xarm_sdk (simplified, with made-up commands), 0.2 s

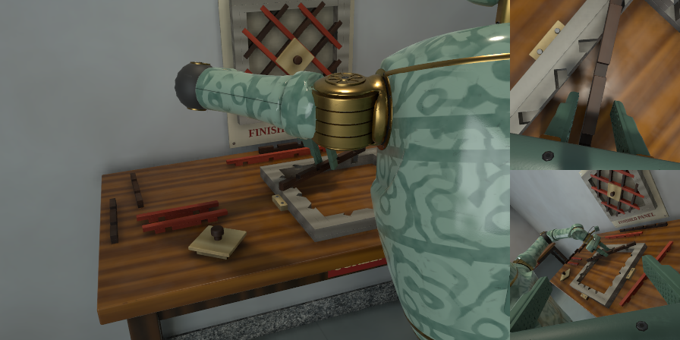R 382 -349 328, 34 93 -15, 84 -37 -39, 110. L 530 205 51, 23 -25 -94, -72 -69 0, 40. Base. Camera -542 371 484, 92 2 -38, 0 -100 -5
right.set_servo_cartesian([382.1, -349.4, 328.5, -110.7, -65.2, -1.3])
right.set_gripper_position(850)
left.set_servo_cartesian([530.1, 205.2, 50.6, 179.8, -20.0, -46.0])
left.set_gripper_position(307)
base.move(0.0, 0.0, 0.0)

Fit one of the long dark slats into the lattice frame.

left.set_servo_cartesian([531.4, 205.6, 47.0, 179.8, -20.0, -46.0])
left.set_gripper_position(0)
